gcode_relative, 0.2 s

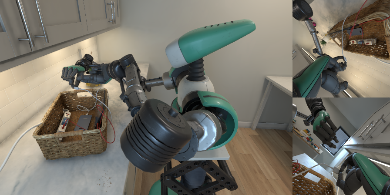R 578 12 1188, 7 71 -70, -7 70 71, 0, tips 17 35 106, 19 54 108, 6 44 69, -10 41 61, -22 40 55. L 496 64 1252, 99 15 -4, -11 84 53, 21, tips 15 -22 124, 15 -71 125, 7 -44 74, -10 -40 66, -22 -39 60. Base. Camera 202 649 1494, 6 -88 -47, -100 -7 1

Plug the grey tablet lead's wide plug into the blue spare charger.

T1 G91 G1 X0.4 Y5.0 Z-2.2 A-0.2 B0.4 C2.0 S0.0
T2 G91 G1 X0.0 Y0.0 Z0.0 A0.0 B0.0 C0.0 S20.9
